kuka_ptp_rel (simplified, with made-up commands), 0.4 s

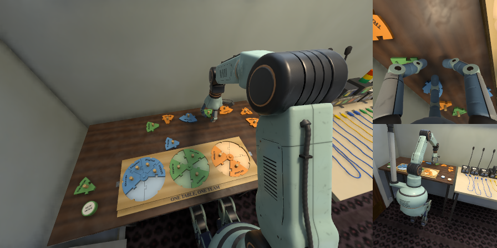R joints 6 24 86 2 58 -127, 524 -53 845, -1 1 -100, -50 86 1, 37, tips 0 -27 147, 23 13 146, -23 13 147. Torso joints 121. Base. Head -13 50. Camera 65 193 1367, 63 -14 -76, -22 -98 0

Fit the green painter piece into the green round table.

PTP_REL {A1 1.09, A2 10.42, A3 -18.43, A4 0.06, A5 7.92, A6 3.87}
GRIP(37.4)
